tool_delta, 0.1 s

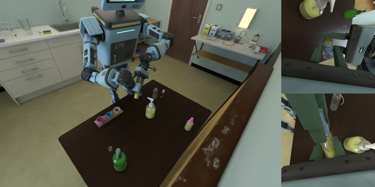R 4 595 690, 37 86 35, 88 -21 -43, 30. L 9 554 722, -22 67 -71, -60 -66 -45, 31. Base. Camera 1545, 3 65 76, 100 -4 0

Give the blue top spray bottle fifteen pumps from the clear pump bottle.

R500500500500500500491 L500500500500500450500 B500500500
